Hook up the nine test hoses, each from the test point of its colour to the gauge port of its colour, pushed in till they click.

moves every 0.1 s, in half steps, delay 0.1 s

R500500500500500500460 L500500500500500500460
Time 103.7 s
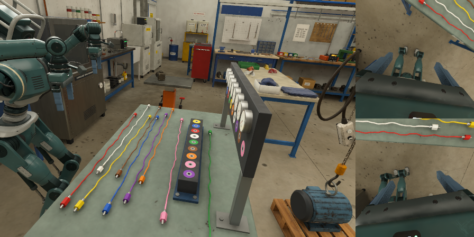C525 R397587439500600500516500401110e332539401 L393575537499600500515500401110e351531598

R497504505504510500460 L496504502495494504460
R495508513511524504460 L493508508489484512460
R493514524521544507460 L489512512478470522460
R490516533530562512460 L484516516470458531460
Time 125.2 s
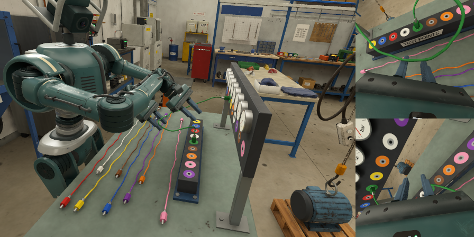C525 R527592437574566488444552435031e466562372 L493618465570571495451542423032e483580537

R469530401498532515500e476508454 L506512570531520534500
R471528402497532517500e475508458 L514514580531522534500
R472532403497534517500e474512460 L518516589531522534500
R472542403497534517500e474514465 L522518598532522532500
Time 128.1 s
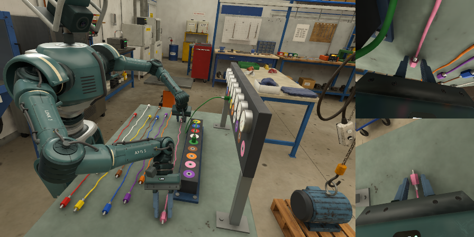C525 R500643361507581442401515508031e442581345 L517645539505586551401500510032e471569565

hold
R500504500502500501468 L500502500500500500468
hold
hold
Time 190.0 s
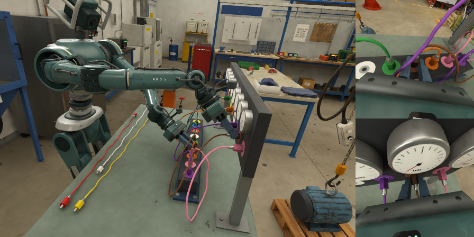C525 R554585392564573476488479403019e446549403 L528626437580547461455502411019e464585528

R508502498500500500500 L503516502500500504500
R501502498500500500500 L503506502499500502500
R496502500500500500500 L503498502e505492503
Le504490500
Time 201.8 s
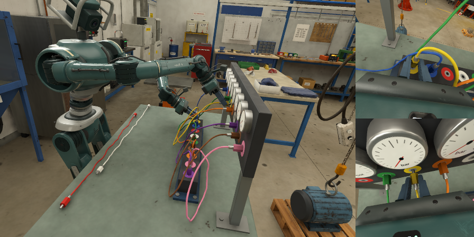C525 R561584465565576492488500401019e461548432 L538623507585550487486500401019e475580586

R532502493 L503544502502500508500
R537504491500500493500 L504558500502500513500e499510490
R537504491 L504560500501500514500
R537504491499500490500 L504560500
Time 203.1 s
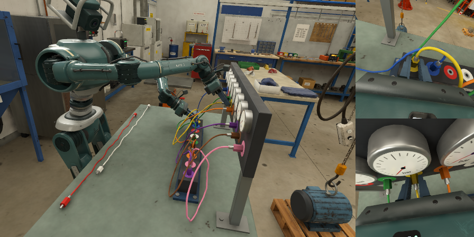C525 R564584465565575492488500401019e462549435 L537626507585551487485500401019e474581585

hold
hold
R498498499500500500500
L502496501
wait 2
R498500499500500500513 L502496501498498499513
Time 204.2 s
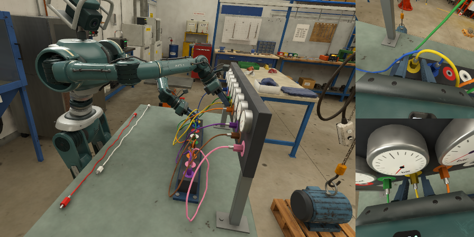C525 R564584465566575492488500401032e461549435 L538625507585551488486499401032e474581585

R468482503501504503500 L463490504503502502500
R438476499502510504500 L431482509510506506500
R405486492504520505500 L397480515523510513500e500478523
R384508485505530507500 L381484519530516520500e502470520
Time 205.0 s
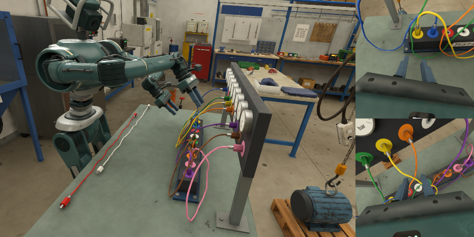C525 R528589457555579474454503411032e451546412 L504621517568573493463526411032e473572595

R404562438503540506500e467518449 L439510571534524533500
R402562437503540506500e467518453 L444512578534526533500
R400562438501540505500 L448514583534528533500
R396564440500540507500 L450516584532528532500
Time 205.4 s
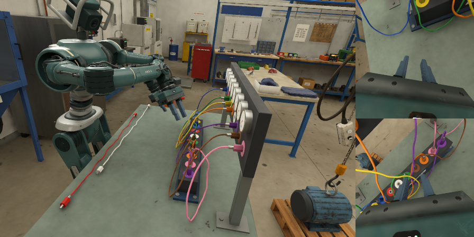C525 R510599445545581463434503425032e446549404 L493623531552586500443534425032e470566604

R394560444500540507500 L451520585532530532500
R393558446501542505500e460526461 L456524585530530531500
R391558445501542505500e457524462 L459526587530530531500
R390556446500540507500e453528462 L462528587531530530500
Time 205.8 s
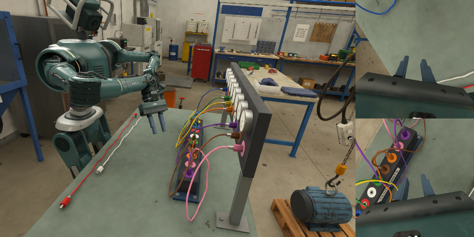C525 R487611434530583453415501448032e438555395 L484627549532594512421533448032e463563615

R391554449500540507500e453528466 L464528583531532530500
R392550452499540506500e452522468 L462528582530532529500
R391546454499540506500 L458522582530532529500
R388544454497540505500 L451516582531534527500
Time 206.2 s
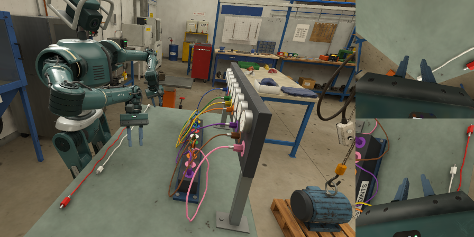C525 R464622423512583446403497474032e427560387 L475633567516595527406523475032e456561623

R387544456497540505500 L442510577530536524500
R392540459498538503500 L439506574527536522500
R409536469498532503500 L446504561524530518500
R434532478498524503500 L460508546520524514500
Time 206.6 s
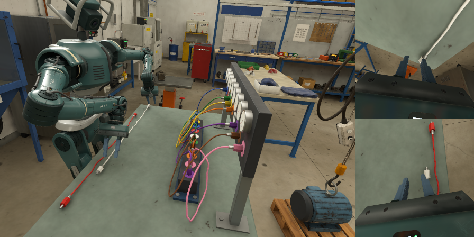C525 R441631414494583444400495502032e414565381 L463634583509590543400509503032e448561630

R462530485501518503500 L477514528515518511500
R483524490501512503500 L489514515509510508500
L497508505505504503500
R500504500500502500500
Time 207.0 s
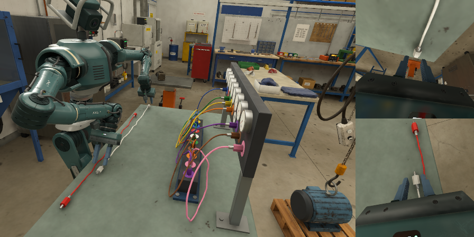C525 R433636412486582445401493514032e407567379 L459637589508586550401501515032e446562631

hold
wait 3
R502498501 L501500498
hold
hold
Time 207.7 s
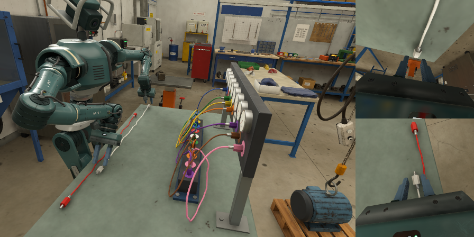C525 R434636412486582445401493514032e408567379 L459637588509586550401501515032e446563631

hold
R500516500497498501500 L497516498502500501500
R501530498e516504504 L494532499502500504500
R501532498e513506505 L494536499e517510487
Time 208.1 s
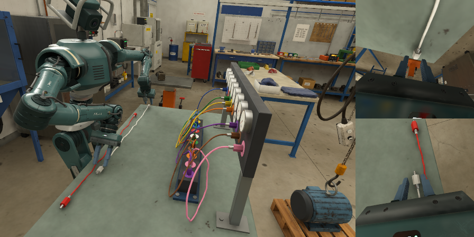C525 R433638412486582444401493514032e408568379 L458639588508586551401500515032e447563630

R502526501 L498528499
R499518502 L501518498
R500510500 L500512500
hold
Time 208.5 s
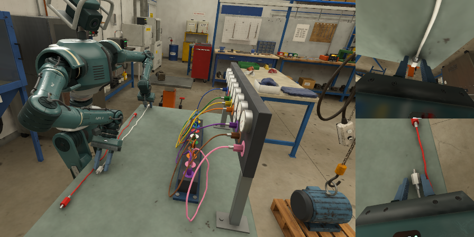C525 R434643412486582444401493514032e411569380 L458644588507586551401499515032e450565628

R500502500
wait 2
R500500500500498500468 L500502500500500500468
hold
R500500500500500500500
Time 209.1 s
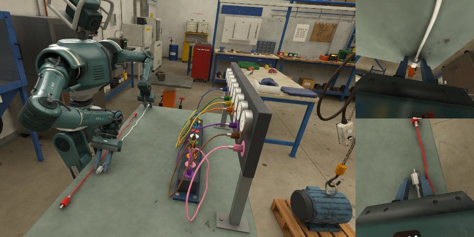C525 R434643412487582444401493513020e411570380 L458645588507585552401499515024e450565628

hold
hold
hold
R507486500500498500500 L506490494498498496500
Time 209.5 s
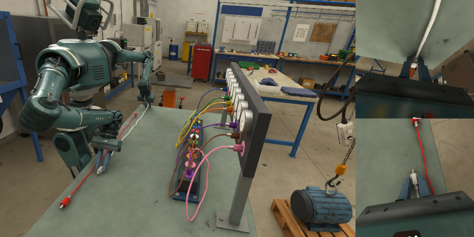C525 R434643412487582444401493513019e411570380 L458645588507585552401499515019e450565628

R521462496500494500500 L515472481495494493500
R543442493502488501500 L530458455487490486500
R572432491503480502500 L549454422480484479500
R591428490503472502500 L560458399473478475500
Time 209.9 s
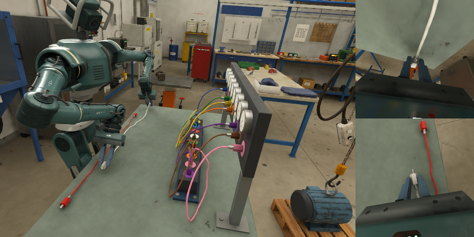C525 R440635411490582444401492507019e410567380 L462638581511588546401507509019e451564627

R596434493504468500500e522464506 L562466388471476474500
R593440498504468500500e526468508 L558470386469476473500
R589442505503468499500 L553470383469478473500e553498436
R584444511503466499500 L550470381468480475500e548498436
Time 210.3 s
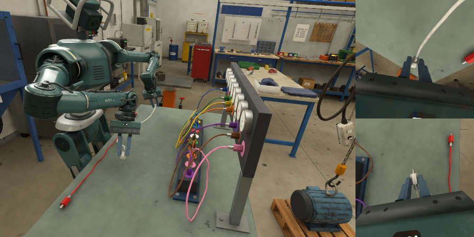C525 R463620410503584446402492481019e416559381 L476630554523593528405528486019e465563613

R579448515503466499500 L546468379467480477500e544500431
R575450518503468499500 L543468377467480477500e542502427
R574452519503468499500 L540468378469480478500
R573454521503468499500 L538468377468480479500
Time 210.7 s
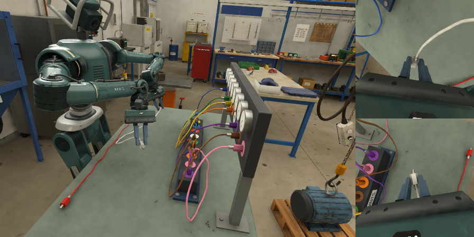C525 R479609413516585450410492458019e422554384 L486624528536593511414537464019e474563597

R573456521503468499500 L538470377468480479500
R575456522502466497500 L539472379468478479500
R575454522502466497500 L542472379467478481500
R576450525502464497500 L546474379465476480500e512508415
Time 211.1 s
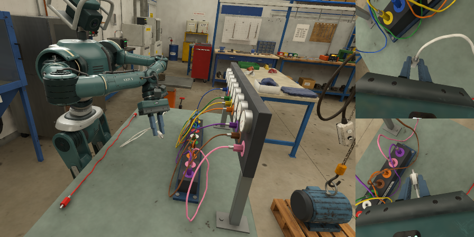C525 R495600418528586457422494437019e427551387 L494618502548588497428538442019e479566578

R576448528502464497500 L549478383466474478500
R577448526502462497500e527476522 L555482388465474477500
R577448526500462496500e523478520 L558486399465474477500
R577452526501462494500e523486520 L563490414465472477500
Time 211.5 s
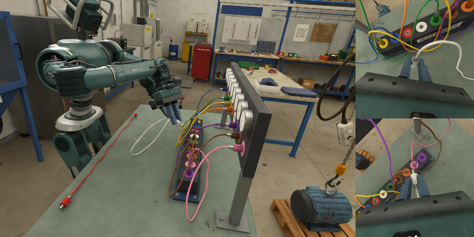C525 R511589423540586468442496418019e433546392 L505614478563577487446530421019e479569560

R582462526500462493500e529488526 L569494431464470479500
R588476523500462493500 L574498450464470479500
R594488521500462493500 L580500470466470478500
R592500516500464493500 L576504484470472480500
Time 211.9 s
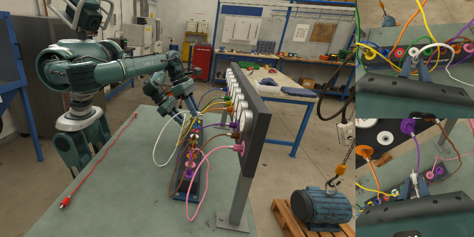C525 R527583428550584479464499407019e438545396 L518613467575565484466516407019e477573552

R585508512500470493500 L566508494473476482500e491518479
R569510507500478493500 L547514502480480486500
R554506503500486496500 L529518505487486490500
R532504500499492497500 L514516503492494493500
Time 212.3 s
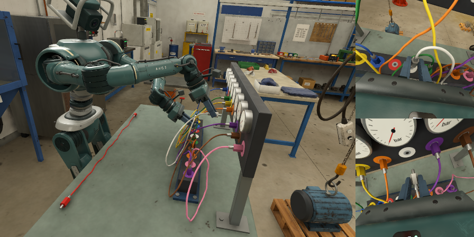C525 R544584430556582490483500401019e445548403 L530615465583554487484501401019e475577547

L506510501
R501502498
hold
L499500502
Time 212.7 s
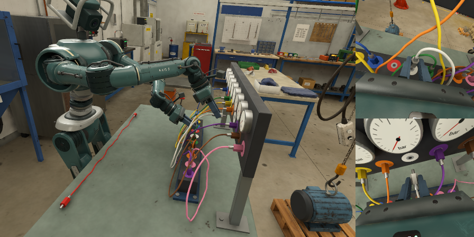C525 R547584430557581491485500401019e447549406 L531616465585551487485499401019e475579546

R500500500
hold
hold
hold
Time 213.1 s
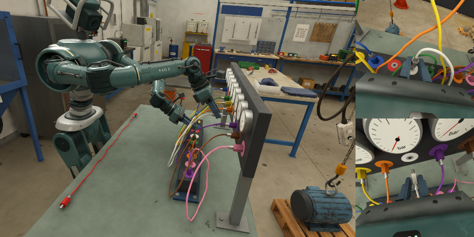C525 R547584430557582491485500401019e447549406 L531616465585551487485500401019e475579547

hold
hold
hold
R510500499502498501500 L503506499502498501500
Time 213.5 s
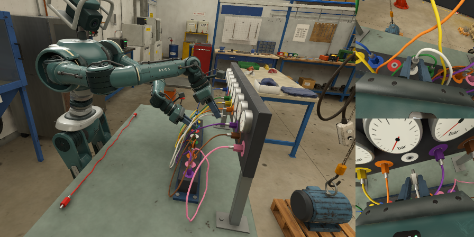C525 R547584430557582491485500401019e447549406 L531616465585551487485500401019e475579547

R522500499501496503500 L506512497504498500500
R532502497 L504518498
R534500497 L501520498
R527500497 L500518500
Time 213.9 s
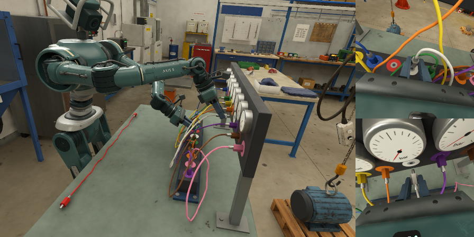C525 R552585429556582493487500401019e450549409 L532619465585552489486502401019e474580545

R517500498 L500516500
R515500497 L500516500
R517500498 L500518500
R523500497499500497500 L502528501500500504500
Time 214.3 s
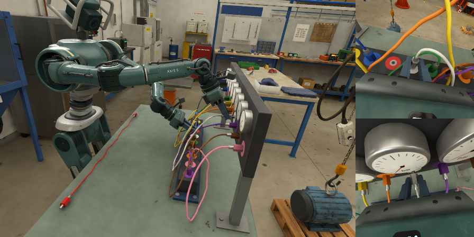C525 R556584429556582493487500401019e453549414 L532622465585551489486502401019e473582544

R531502495499502495500 L502542501499500509500
R536504493500502493500 L504550500500500512500
R537504491499500490500 L504558500502500513500e493512492
R537504491 L504558500
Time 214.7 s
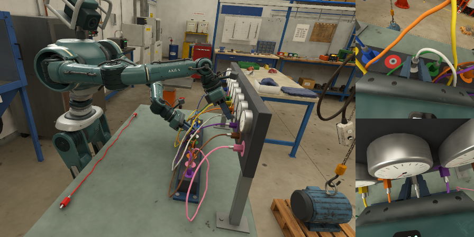C525 R558584429557582492486500401019e456550419 L532625465585552488486501401019e472583544

L504550500
hold
hold
R519502495499500497500 L503532499502502508500
R507502495500500500500 L502514501500500504500
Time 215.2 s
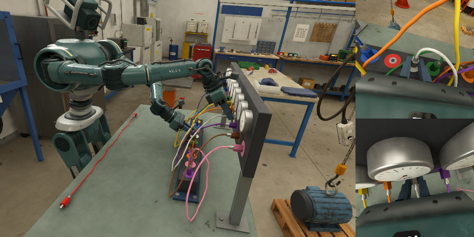C525 R559584429557582492487500401019e456550420 L532625465585552489486501401019e472583543

R501502498500500500500e490488485 L502506501501500503500
R498502499e493492489 L502498501500500500500
R498502499500500500500 L502496501
hold
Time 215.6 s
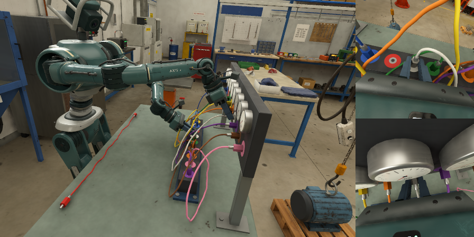C525 R559584429557582492487500401019e455548418 L532625465585552488486501401019e473583544

hold
L500500500
hold
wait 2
R497502498500500500513 L500500500500500500513
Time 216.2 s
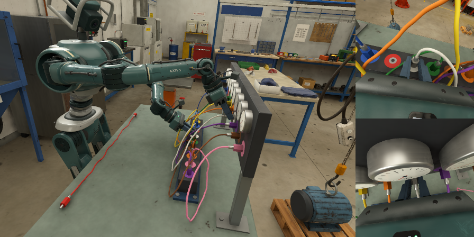C525 R559584429557582492487500401019e455549417 L532625465585552488486501401019e473583544

hold
hold
hold
R494494503501500503500 L490496501
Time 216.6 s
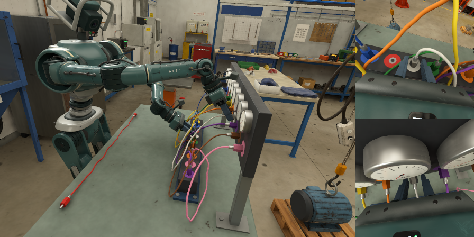C525 R558585428557582492487500401032e454549417 L532625465585552488486501401032e473583544

R477480503501498503500 L467484502500498500500
R457472503499492506500 L438476504499492502500
R431480500497484514500 L406474506497482505500e496504491
R412494500494476522500 L389482517494474510500e492510486
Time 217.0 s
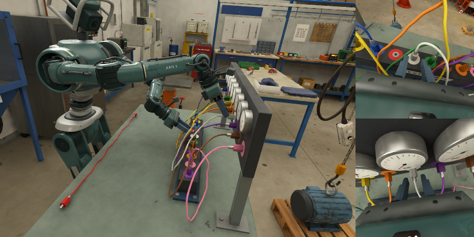C525 R552581429554584494491499400032e452547413 L522622466585552491490500401032e473584545

R400516498491470527500 L389496538490468513500e490524494
R395532498490466529500 L403512564488466516500e490536517
R400542498490466529500 L430528594486468520500e495542553
R409544498490468526500 L459536612486472520500e498542584
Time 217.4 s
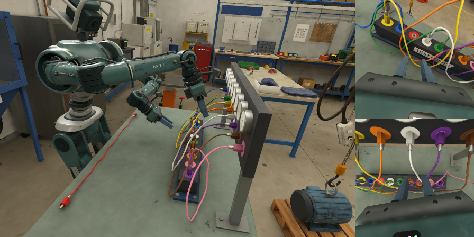C525 R531584428538593499514493401032e443546402 L501621476579561505512493401032e471588545

R419546500490472522500 L479542622486476520500e496540604
R425546498491474520500 L489542623487478518500e491532612
R428546498491474520500 L496538624488478516500e485524616
R426546497489474519500 L496536624489478515500e477518616
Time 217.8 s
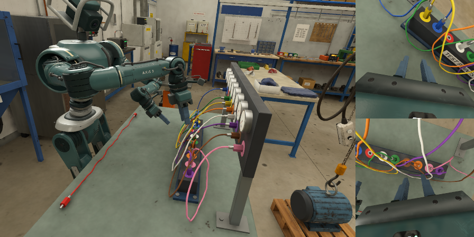C525 R514594428523597498535490407032e436549394 L497629501569572511529486405032e470596566

R423548497487474518500 L491532624489476515500e470512612
R425546498487474518500 L489526616492476514500e466506600
R432542498490476517500 L487520599496478511500e468502581
R451532497492482514500 L488514569498482508500e475500555
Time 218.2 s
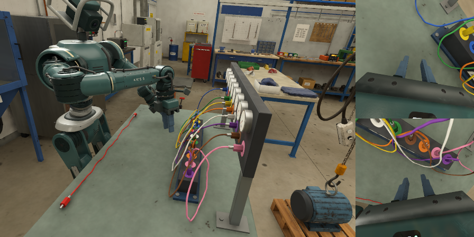C525 R498603428512599493554488416032e430551389 L495636526559579516546484413032e465599590

R476516498 L494506535
hold
R500500500
hold
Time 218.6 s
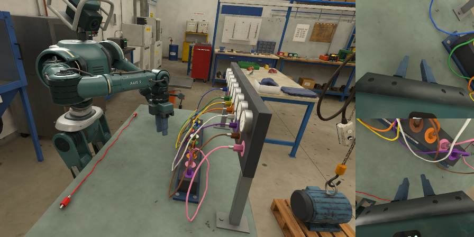C525 R493606427508599491559488420032e428552388 L493637533556581519552484416032e461599597

B500499500
B500496500
B500492500
B500486500
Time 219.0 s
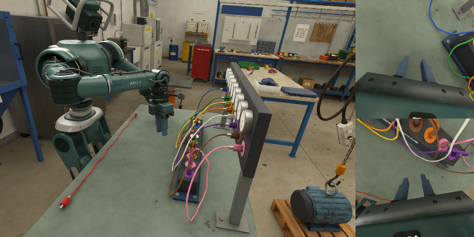C525 R493606427507599491559488420032e428552387 L493637532556581519552484416032e461599597

L499500497 B500481500
B500477500
B500473500
B500469499
